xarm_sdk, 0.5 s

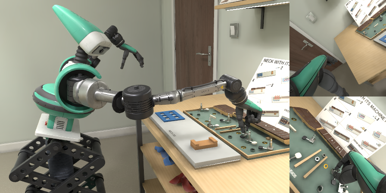R 698 -426 39, 0 -1 -100, 97 25 0, 0, tips 15 36 124, 16 55 125, 6 44 72, -10 40 64, -21 39 58. L 403 230 224, 0 0 -100, -100 0 0, 96, tips 15 12 123, 21 -106 124, 4 -106 125, -13 -107 122, -28 -104 102. Base. Camera 88 -1277 432, 24 94 -25, 97 -26 -5
right.set_servo_cartesian([698.0, -426.2, 39.4, -180.0, 0.4, 104.6])
right.set_gripper_position(0)
right.move_thumb(14.6, 36.1, 124.1)
right.move_index(16.4, 55.1, 125.5)
right.move_middle(6.1, 43.7, 71.9)
right.move_ring(-9.7, 40.1, 63.7)
right.move_little(-21.1, 39.4, 57.6)
left.set_servo_cartesian([403.2, 230.1, 224.2, -180.0, 0.2, -89.9])
left.set_gripper_position(850)
left.move_thumb(15.1, 12.0, 123.1)
left.move_index(21.1, -105.7, 124.2)
left.move_middle(4.0, -106.2, 125.3)
left.move_ring(-12.5, -106.9, 121.5)
left.move_little(-28.1, -104.4, 102.2)
base.move(0.0, 0.0, 0.0)

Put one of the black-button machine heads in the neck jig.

right.set_servo_cartesian([696.8, -425.1, 63.9, -180.0, 0.4, 104.6])
right.move_thumb(16.7, 45.4, 121.2)
right.move_index(17.9, 45.7, 122.4)
right.move_middle(6.1, 43.7, 67.2)
right.move_ring(-9.6, 40.0, 58.9)
right.move_little(-20.7, 39.4, 53.6)
left.set_servo_cartesian([403.1, 230.2, 224.2, -180.0, 0.2, -89.9])
base.move(0.1, 0.0, 0.0)
